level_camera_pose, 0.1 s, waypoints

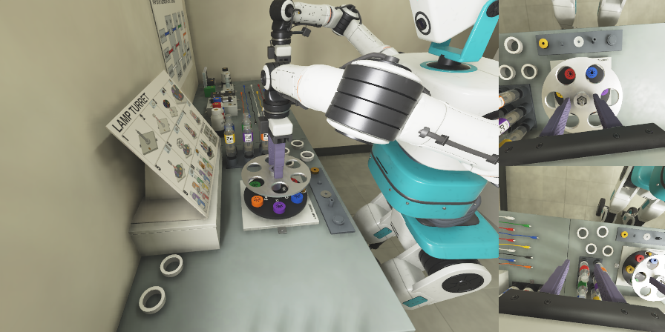R 100 299 885, 0 100 0, 4 0 -100, 60. L 56 411 565, 0 100 0, 16 0 -99, 56. Base. Camera 547, -3 58 81, 100 5 0
R525575471500600500504500400060 L514603391500600500516500401056 B500500500

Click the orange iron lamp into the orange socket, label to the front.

R522574467500600501477501403052 L516592385500600500516500401060
